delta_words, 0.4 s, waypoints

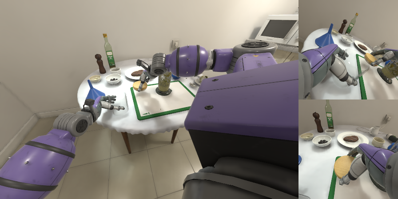R -54 321 532, -46 89 2, 4 0 100, 83, tips 15 -2 125, 24 96 125, 6 96 125, -10 42 56. L -163 338 385, 70 47 54, 61 0 -79, 86, tips 15 3 125, 21 -100 126, 4 -96 126, -13 -95 121. Camera 1157, 0 64 77, 100 0 0

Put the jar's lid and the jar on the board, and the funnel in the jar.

R down 42 away 1 tipaway 0 close 14t501529501i499483501m500487499r500499500 L right 0 tipleft 1 close 14t501468500i500512503m500508499r500501500
